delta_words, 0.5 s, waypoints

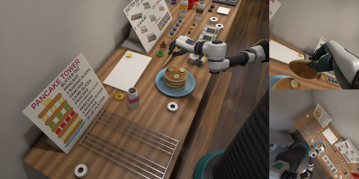R 151 703 799, -45 82 35, -65 -57 50, 0, tips 15 36 126, 24 51 126, 6 51 127, -10 40 64, -22 39 58. Base. Camera 1760, -3 77 63, 100 4 0

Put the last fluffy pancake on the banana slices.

R right 40 down 50 near 30 ccw 1 close 1t501507498i499498499m500496498r500500500l500500500 B500500500
